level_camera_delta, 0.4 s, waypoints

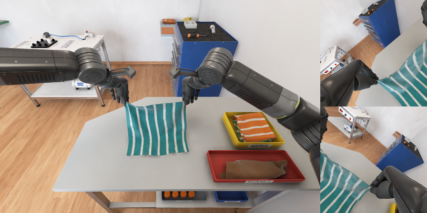R 102 373 430, -6 100 -6, -14 5 99, 0, tips 12 43 124, 17 52 126, 3 46 125, -13 46 121, -28 49 109. L -143 374 432, 7 100 -7, -14 -6 -99, 0, tips 14 -46 125, 21 -53 126, 4 -49 126, -12 -47 121, -28 -49 110. Base. Head 0 40. Camera 573, 0 68 73, 100 0 0

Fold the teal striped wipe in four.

R500528538503500500500t505523491i503485494m502495498r500500500l500500500 L501528538503500500501t504477490i498516494m500508496r500499500l500500500
